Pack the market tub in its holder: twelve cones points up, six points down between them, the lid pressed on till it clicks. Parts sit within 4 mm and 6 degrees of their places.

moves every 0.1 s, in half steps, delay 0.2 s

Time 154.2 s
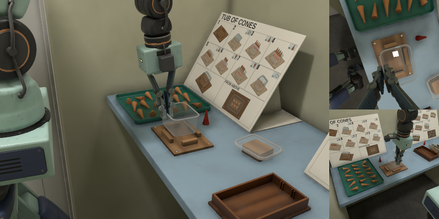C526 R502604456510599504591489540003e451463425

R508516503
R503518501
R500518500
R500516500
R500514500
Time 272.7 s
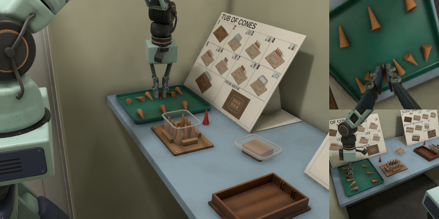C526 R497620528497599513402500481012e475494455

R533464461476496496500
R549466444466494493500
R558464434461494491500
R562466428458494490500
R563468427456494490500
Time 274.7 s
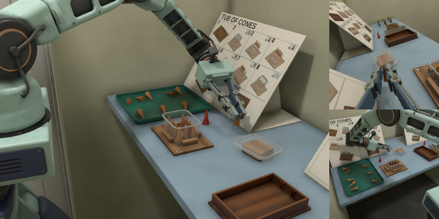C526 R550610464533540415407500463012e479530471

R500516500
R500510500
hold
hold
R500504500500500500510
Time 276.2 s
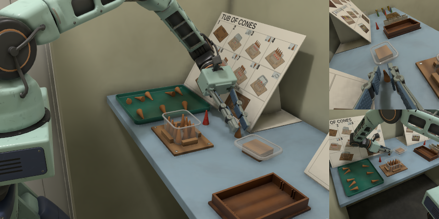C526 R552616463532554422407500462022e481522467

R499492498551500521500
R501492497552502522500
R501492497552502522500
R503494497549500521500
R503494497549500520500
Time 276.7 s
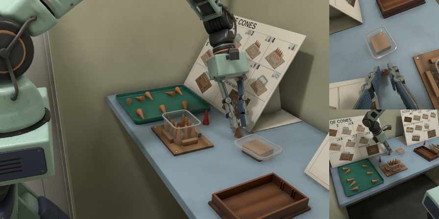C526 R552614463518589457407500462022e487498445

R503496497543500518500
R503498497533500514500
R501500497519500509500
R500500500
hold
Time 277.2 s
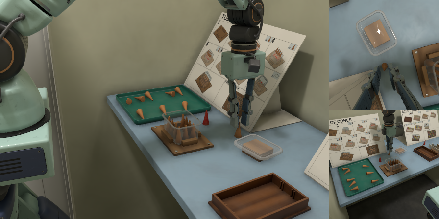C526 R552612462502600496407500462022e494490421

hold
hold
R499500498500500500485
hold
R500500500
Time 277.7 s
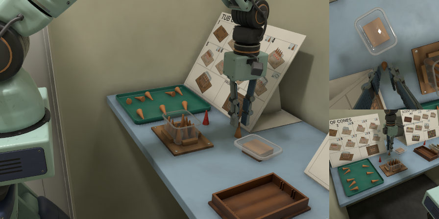C526 R552612462500600499407500462022e495490419

hold
hold
hold
R500492500500500500497
R497476499
R481458498
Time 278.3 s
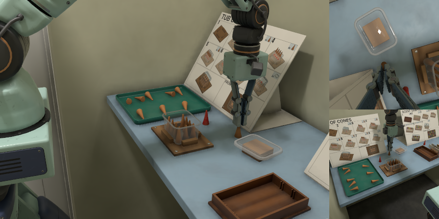C526 R552612462500600499407500462005e495490419

R456446496
R431444494500498500500
R414450491
R407458490
R405466489499498503500
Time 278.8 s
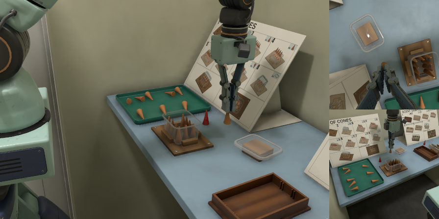C526 R541600461501600499408501461004e486480416

R407476490499496503500
R419488491
R436498494
R459508497
R477512497
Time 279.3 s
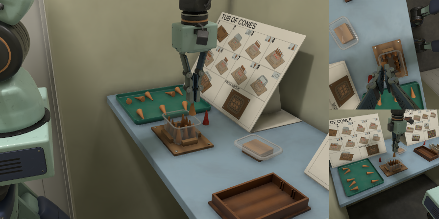C526 R520593458501600500409501460004e468467412

hold
hold
hold
hold
R500512500
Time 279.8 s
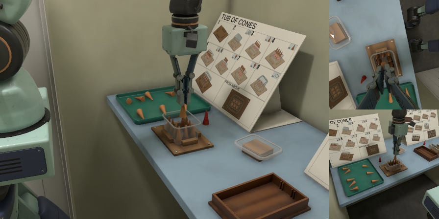C526 R514595458500600499409500460004e465466412

R497524499
R497540499
R500548500
R500548500
R500540500
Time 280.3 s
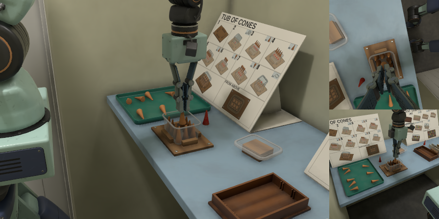C526 R513600457500600499409500459004e468468413

R500528500
R500516500
R499506498
R500502500
hold
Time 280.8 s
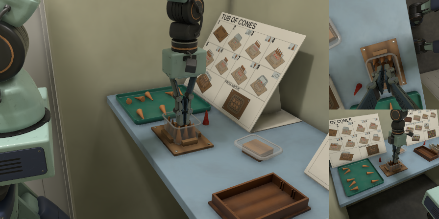C526 R513609457500600499409499459004e474471416

hold
R500498500500498500503
hold
R500500500
hold
R500498500
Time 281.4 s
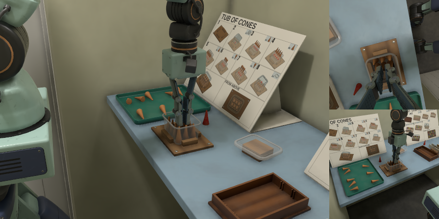C526 R513609457500600499409500459008e474471416

R500484500
R500470504
R501462526503500501500
R500466553
R500480577503500501500
R501494594503500501500
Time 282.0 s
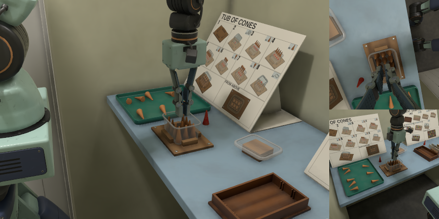C526 R514603461500600500409500459008e471470415

R502502600503500503500
R500504601503500503500
R499504599505500502500
R500506601
R502508600504500500500
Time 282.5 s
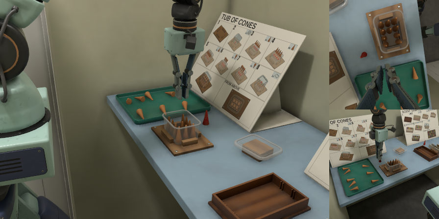C526 R514602487498600502409499459008e476475426

R501508598505500502500
R501510598507500501500
R501512598
R501512598504498500500
R500512597505498502500
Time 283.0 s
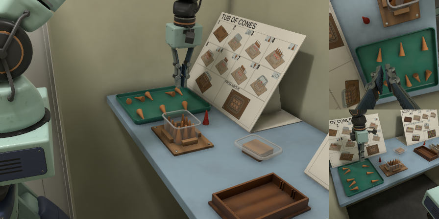C526 R514604513496600506409499459008e481487440

R502514581505500502500
R500514568
R500516548504500498500
R500516529504500498500
hold
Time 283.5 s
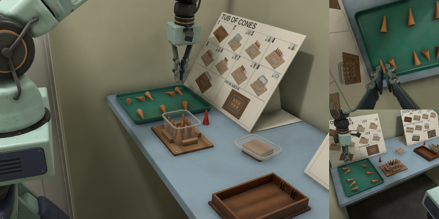C526 R513608535495600508409499458008e483502455

R502502504
hold
hold
R504508494500500500509
R508516490
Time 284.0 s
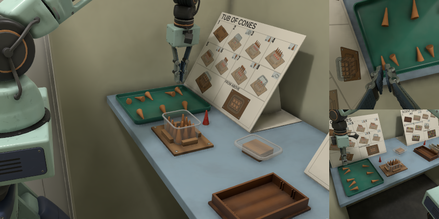C526 R514610538495599509409500458008e483505457

R509524487
R508528488
R506532493
R504532498
R500528500
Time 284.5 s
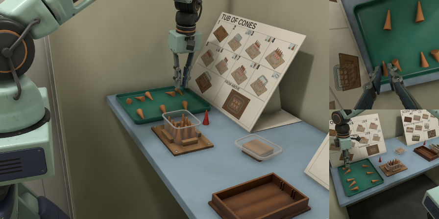C526 R515615535495599509409500458017e484506457

R500520500
R500510500
R500504500
hold
hold
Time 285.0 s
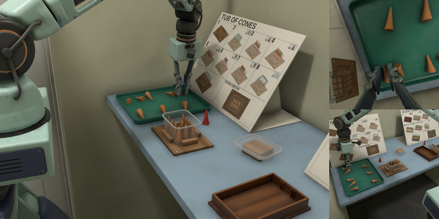C526 R516621535495599509409500458017e485510458

R500500500500500500492
hold
hold
hold
R500496500
R502482499500500500497
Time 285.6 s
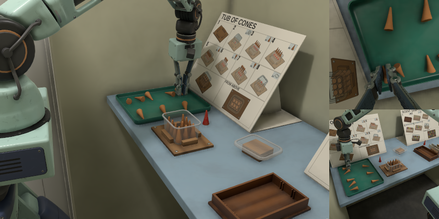C526 R515621535495599509409500458011e485510458

R505468491497500497500
R514462467483502492500
R527460444470502487500
R538462425461502483500
R542470415456502481500
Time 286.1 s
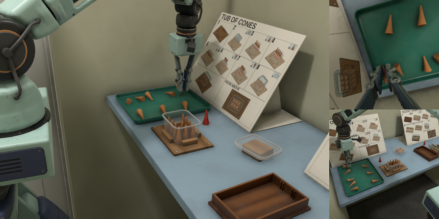C526 R517615532498600504409500459010e483506457

R544476409454500481500
R545482407454500481500
R547486406453502480500
R547490406453502480500
R547496406453502480500
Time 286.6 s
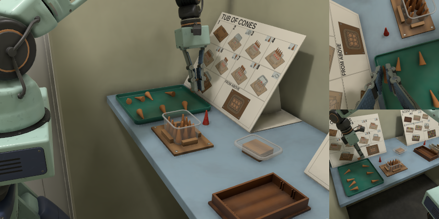C526 R528607510514593467409500460010e478506462

R547498406453502480500
R545504407454500481500
R547508406456500481500
R545514407457502482500
R542518413459502483500
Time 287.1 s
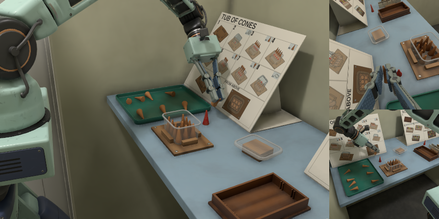C526 R539605487527572436408500461010e476515468

R536528429465500485500
R526532446473500488500
R514534469483500492500
R506530489
R502520499
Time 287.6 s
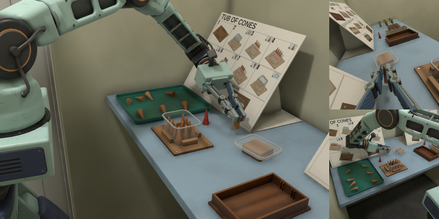C526 R551611464535538414407500462010e479531472

R500512500
hold
hold
R500502500498500501511
hold
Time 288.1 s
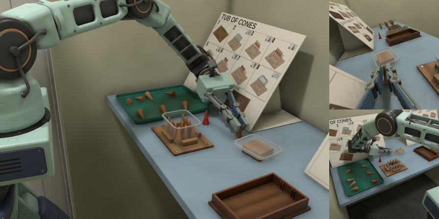C526 R551616463536535413407501462010e479537472

hold
hold
R500498500503500501500
R500498500513500505500
R500496500524500509500
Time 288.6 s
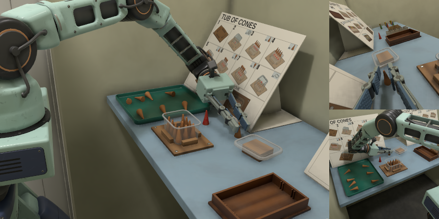C526 R551616463536534413407500462021e479538473

R498492501535500515500
R499492503544500519500
R501490502551500521500
R500492500551500521500
R500492500551502521500
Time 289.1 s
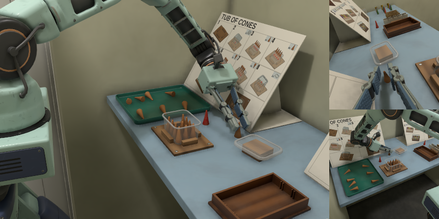C526 R552615463531558425408500462021e482519466

R499492498552502522500
R501492497554500522500
R501494497551500521500
R501496497549500521500
R501498497547500520500
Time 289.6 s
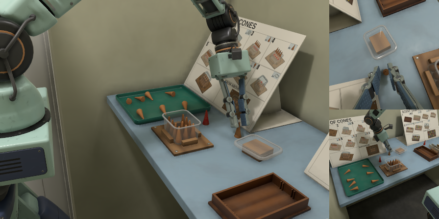C526 R552613462518588456407500462021e488496443

R503498497538502516500
R502498499527502512500
R500500500514500507500
hold
hold
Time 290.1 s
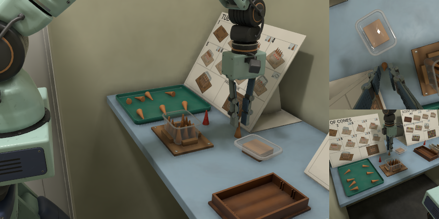C526 R552612462502600495407500463021e494490420

hold
R502500499500500500485
hold
hold
hold
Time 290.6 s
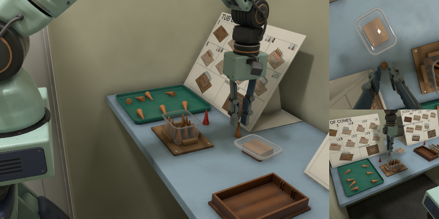C526 R552612462500600499407500462018e495490419

R500498500
R498486501
R494472501500500500497
R478460499
R458454499
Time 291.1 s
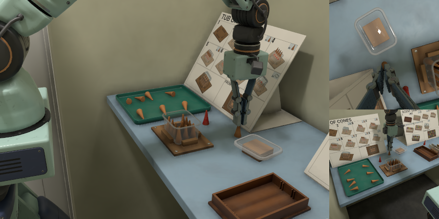C526 R552611462500600499407500462005e494490419

R436452500500498500500
R424456502
R418462503501498502500
R415468502499498503500
R415476502499496503500
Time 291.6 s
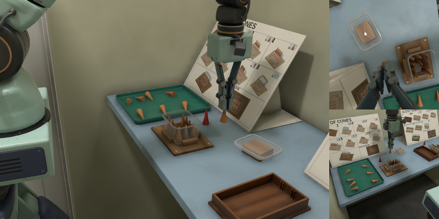C526 R540599462501600499408501462004e483478416

R418482503
R428490500
R443498500
R461506500
R476510500
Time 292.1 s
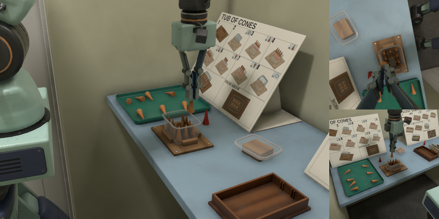C526 R518593462501600500409500460004e468468414

R489508501
hold
hold
R500500500500498500500
hold
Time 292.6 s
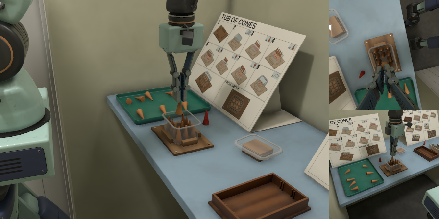C526 R512595463500600500409500460004e465466414

R500502500
R500512500
R500524500
R500538500
R500546500
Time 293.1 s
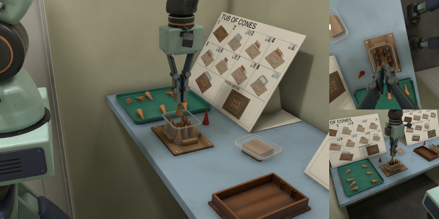C526 R512596463500600499409500459004e466467414

R500548500
R500540500
R500528500
R500516500
R500506500
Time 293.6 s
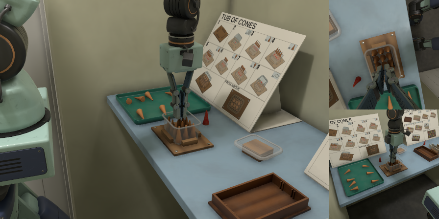C526 R512608462500600499409499459004e473471418

R500502500
hold
hold
R500500500500500500503
hold
hold
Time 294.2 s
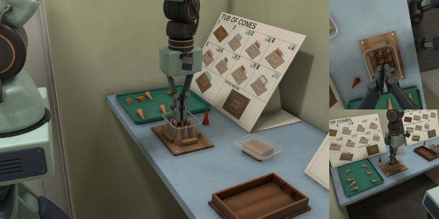C526 R512609462500600499409500459004e474472419

hold
R500492500
R500476500
R495466513
R487462534503500501500
R479472560503498501500
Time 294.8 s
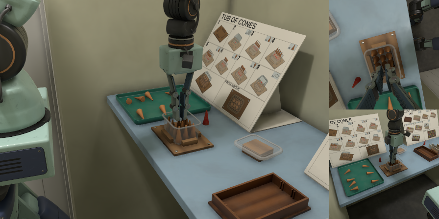C526 R512607462500600499409500459008e473471418

R472486579503496503500
R466500590503496503500
R465504593505498502500
R465506591505498502500
R466508590505496502500
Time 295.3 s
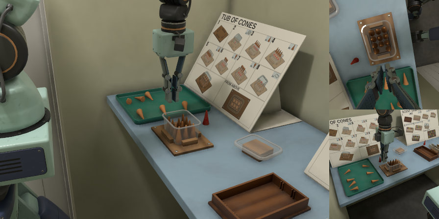C526 R506601479499600502410500457008e471471423

R467510592505496502500
R465510593505498502500
R466512590505498502500
R466514590505496502500
R469514582505496502500
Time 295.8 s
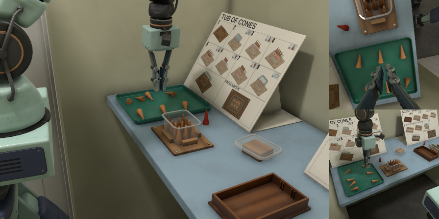C526 R496604504497600505411499455008e473478436

R474514569505498502500
R481514550
R489518534
R495514518
R496506506503500501500
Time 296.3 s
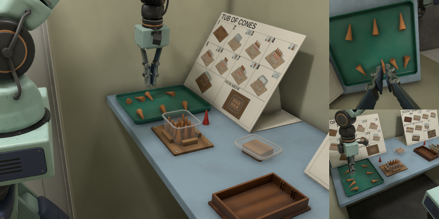C526 R488608524495600508412499453008e473486448

R500500500
hold
hold
R505508496500498500509
R509516491
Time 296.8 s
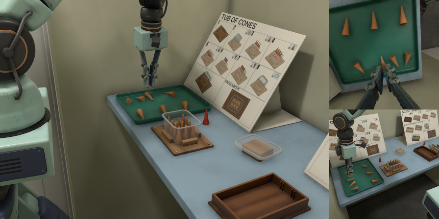C526 R488609526494599509412499453008e474488450

R511524491500500500500
R509528491
R506532493
R503532497
R500528500
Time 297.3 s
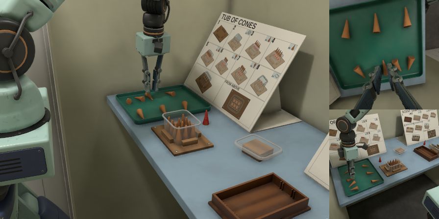C526 R489613525494599509412499452017e476490450

R500520500
R500510500
hold
R498500501
hold
